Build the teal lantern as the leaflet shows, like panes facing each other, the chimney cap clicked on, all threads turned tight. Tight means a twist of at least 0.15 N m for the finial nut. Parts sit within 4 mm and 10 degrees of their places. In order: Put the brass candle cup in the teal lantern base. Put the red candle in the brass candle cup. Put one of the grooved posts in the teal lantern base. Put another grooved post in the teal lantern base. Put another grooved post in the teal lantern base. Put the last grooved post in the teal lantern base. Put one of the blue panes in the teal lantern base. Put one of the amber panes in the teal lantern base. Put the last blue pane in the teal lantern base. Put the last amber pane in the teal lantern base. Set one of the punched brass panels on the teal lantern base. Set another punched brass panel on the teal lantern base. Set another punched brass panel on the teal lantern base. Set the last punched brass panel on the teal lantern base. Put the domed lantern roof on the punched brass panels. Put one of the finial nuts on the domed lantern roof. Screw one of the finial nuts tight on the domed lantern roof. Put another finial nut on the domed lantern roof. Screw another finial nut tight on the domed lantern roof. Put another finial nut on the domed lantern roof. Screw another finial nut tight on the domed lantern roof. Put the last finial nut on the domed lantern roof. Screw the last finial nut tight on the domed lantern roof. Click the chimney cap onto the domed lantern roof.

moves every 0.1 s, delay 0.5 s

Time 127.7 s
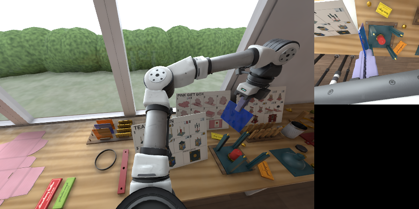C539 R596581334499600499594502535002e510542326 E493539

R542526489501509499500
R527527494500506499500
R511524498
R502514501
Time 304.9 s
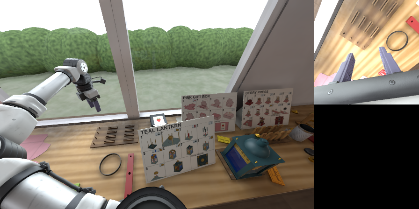C539 R416598358499600499583500445052e419554270 E493539

B496468500
B496467500
B496465500
B495463499
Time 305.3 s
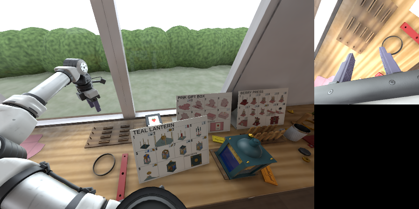C539 R416598358500600499583500445052e418554270 E493539

B495461499
B495460500
B495458500
B495457500
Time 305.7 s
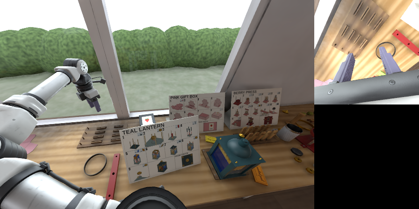C539 R416598358499600499583500445052e420554270 E493539

B495456499
B495455499
B495454500
B494454500
